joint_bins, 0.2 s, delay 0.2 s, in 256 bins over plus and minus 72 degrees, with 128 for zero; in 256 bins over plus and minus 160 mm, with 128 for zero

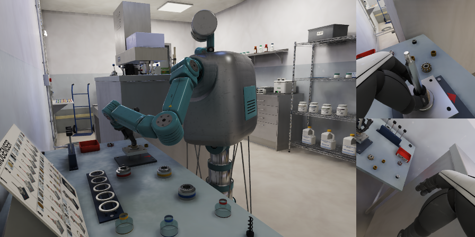R joints 67 69 -24 137 100 -89 21, 332 -228 348, 0 0 -100, 70 71 0, 96, tips 15 -12 123, 21 106 124, 4 106 125. L joints -21 45 26 121 88 -77 -16, 299 320 97, -23 -39 -89, -86 50 0, 9, tips 16 -30 124, 16 -63 125, 7 -45 63. Torso joints 364. Base. Camera -483 1093 393, 55 -82 -18, -83 -55 -3

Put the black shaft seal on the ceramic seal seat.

128 128 128 128 128 128 128 255 128 128 128 128 128 128 128 128 128 128 128 128 128 128 128 128 21 126 136 130 127 121 130 128 128 128 128 128 128 128
